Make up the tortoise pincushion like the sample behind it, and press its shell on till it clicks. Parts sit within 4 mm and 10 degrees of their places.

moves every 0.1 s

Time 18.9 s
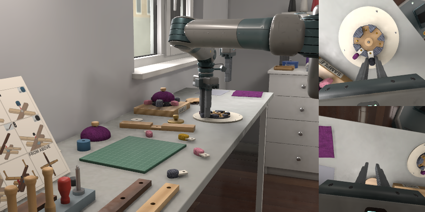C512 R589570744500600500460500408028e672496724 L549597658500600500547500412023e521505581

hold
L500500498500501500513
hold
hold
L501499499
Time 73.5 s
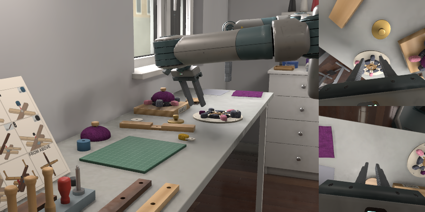C512 R589570744500600500460500408028e672496724 L540582652535592519434509575056e508519554

L433497456492492506500
L434497457493492507500
L434496457493491507500
L434496457493491507500
L433496456493491507500
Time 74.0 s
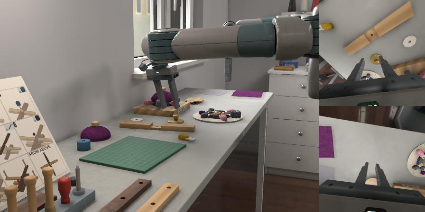C512 R589570744500600500460500408028e672496724 L508581632523596512423510563056e504514540

L433496456493491507500
L434497456494491507500e497489481
L434497457494491507500e498487485
L434496457494491508500e499489487
L434496457494491508500
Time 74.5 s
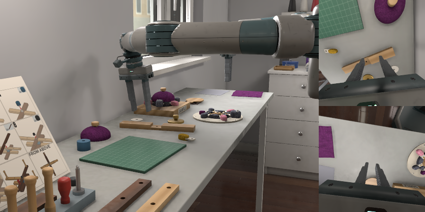C512 R589570744500600500460500408028e672496724 L481580616513599507415508553056e502508531

L433496457495491508500
L433496457495491508500
L434496457496492508500
L435496457496493507500
L444498462
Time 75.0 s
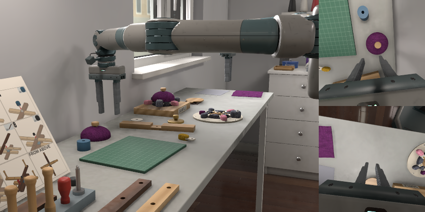C512 R589570744500600500460500408028e672496724 L449579596502600501409501541056e502507528

L457502471499497503500
L474505482
hold
hold
L500500499
hold
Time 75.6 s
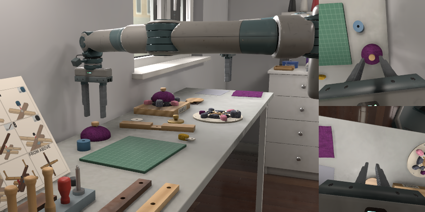C512 R589570744500600500460500408028e672496724 L440580590500600500408500539056e502508531

hold
hold
L501507499
L501515498
L501520498
L500519499
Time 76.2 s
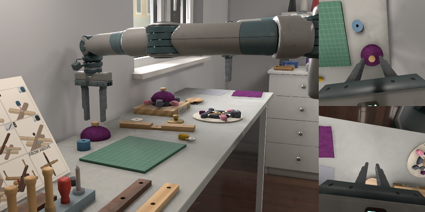C512 R589570744500600500460500408028e672496724 L440584590500600500408500539056e502510531

L500513499
L501507499
hold
L501500499500500500460
L501499499500500500460
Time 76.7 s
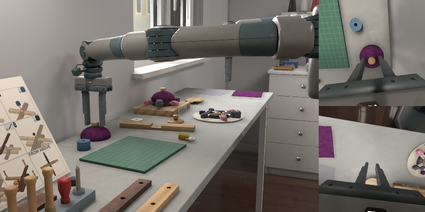C512 R589570744500600500460500408028e672496724 L440588590500600500408500539035e502512532

L501499499500500500465
hold
L501496499
L502484499
L505470498
L520463495500501500500
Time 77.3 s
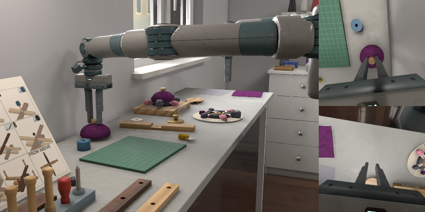C512 R589570744500600500460500408028e672496724 L440584590500600500408500539026e502510531

L536464490500502500500
L552473486500503500500
L562483483500504499500
L570493482500506498500e504494450
L574498482500507498500e505497455
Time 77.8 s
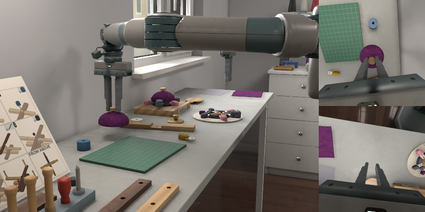C512 R589569744500600500460500408028e672496724 L461574585499600500410499543026e502503509

L577499481500507498500e506497460
L578500481500507498500
L578500481500507498500
L577500481500508499500
L577500481500508499500
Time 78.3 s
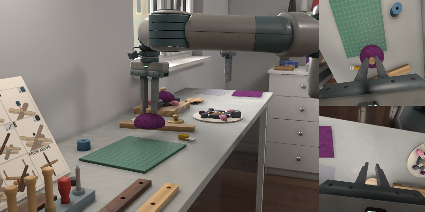C512 R589569744500600500460500408028e672496724 L493573577499600500415499553026e505503492

L577500481500508499500e506498482
L577500481499507498500
L577499482499507498500
L576499490499507498500
L575499504500508499500
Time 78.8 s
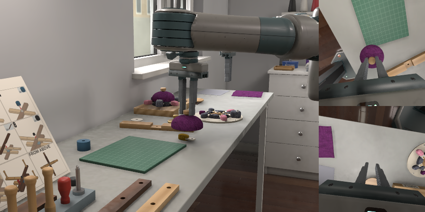C512 R589570744500600500460500408028e672497724 L522573569499600500421499561026e507502486

L562500514500507499500
L540500518
L520500516500503498500
L510500514
L507499513
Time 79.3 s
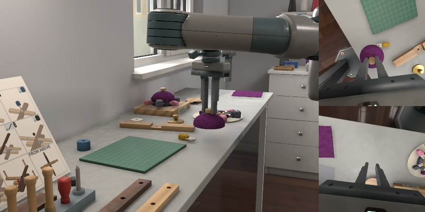C512 R589570744500600500460500408028e672497724 L542574575500600500426500567026e503502500

L507499513500501500500
L506499514500502500500e497495521
L506500514e497492519
L507500514501502500500e499480520
L508500514501502500500e503456524
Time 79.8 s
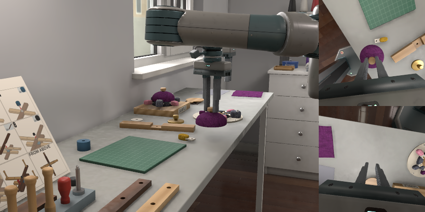C512 R589570744500600500460500408028e672496724 L545574581500600500427501569026e502499508

L507498521501502500500e509434536
L509498539500504501500e509443555
L512498557500505501500e509468572
L515499570500507500500e509490579
L516499575501507500500
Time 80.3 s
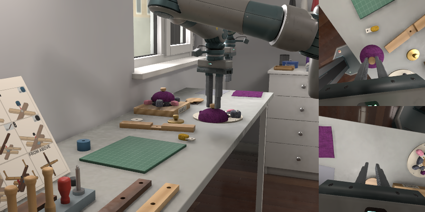C512 R589570744500600500460500408028e672496724 L549574600500600499432500573026e506480532

L517499575501507500500
L517499574501507500500
L517499573501508500500
L517499574501508500500
L517499574501507500500e528510564
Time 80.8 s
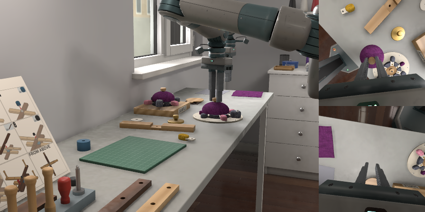C512 R589570744500600500460500408028e672496724 L556574632500600499440501580026e514482563

L517499574502506500500e532512563
L516499574502505500500e535512560
L515502567
L511508550
L507512531501501500500
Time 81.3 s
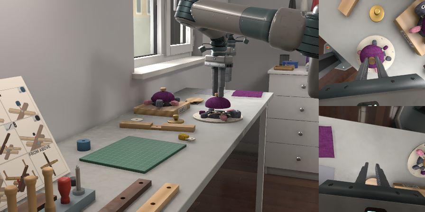C512 R589570744500600500460500408028e672496724 L563574661500600499446501584026e528487588

L502509514
L501504504
hold
hold
hold
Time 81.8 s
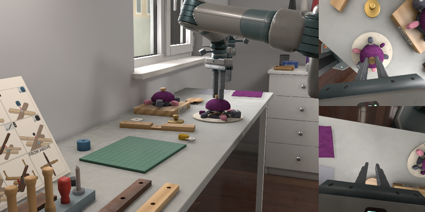C512 R589570744500600500460500408028e672496724 L564578667500600500446500584026e531490591

L500502498
L500506498
L499510498
L500512498
L500513499
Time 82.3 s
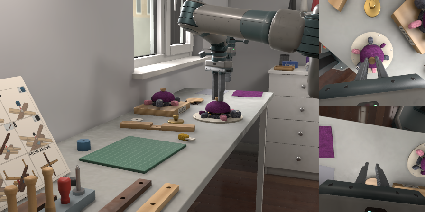C512 R589570744500600500460500408028e672496724 L564581666500600500446500584026e530492591

L501514498
L500513498
L500516498
hold
L500516499
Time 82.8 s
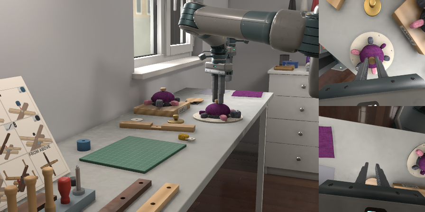C512 R589569744500600500460500408028e672496724 L564583666500600500446500584026e530493591

hold
hold
L500510499
L500504499
L500499499
L501495499
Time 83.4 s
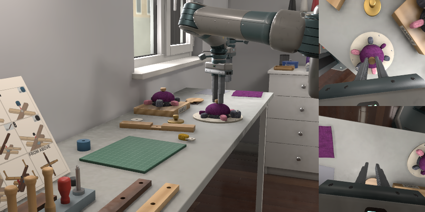C512 R589570744500600500460500408028e671496724 L564583666500600500446500584026e530493591

L501494499
hold
hold
hold
L500497498
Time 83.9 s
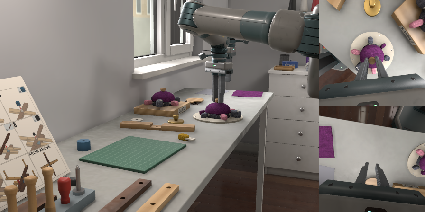C512 R589569744500600500460500408028e672496724 L564582667500600500446500584026e530492591

hold
hold
L500500498
L501502498
L501502498
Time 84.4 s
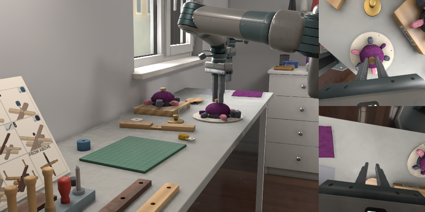C512 R589570744500600500460500408028e672496724 L564582666500600500446500584026e530493591

L501501499500500501530
L500500499
L500500499500500500500
hold
L500497498
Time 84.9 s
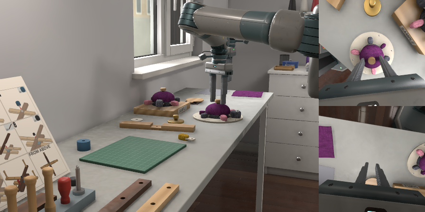C512 R589570744500600500460500408028e672496724 L564583667500600500446500584056e530493591

L501487498
L501475496
L505464486
L509457474
L512454464
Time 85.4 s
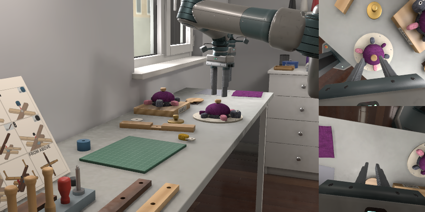C512 R589570744500600500460500408028e672496724 L565572663500600500446500584056e529486588

L513455461
L511462467
L508471474
L505482484
hold
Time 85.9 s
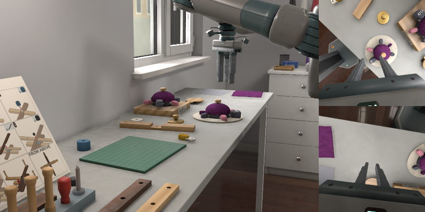C512 R589570744500600500460500408028e672496724 L569557650500600501446499584056e525474579

hold
hold
hold
hold
hold
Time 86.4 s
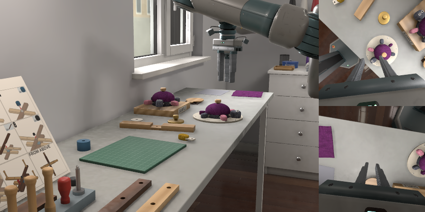C512 R589570744500600500460500408028e672496724 L569557650500600500446500584056e525474578

hold
hold
hold
hold
hold
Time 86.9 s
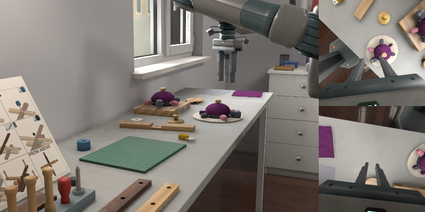C512 R589570744500600500460500408028e672496724 L569557650500600500446500584056e525474578

done
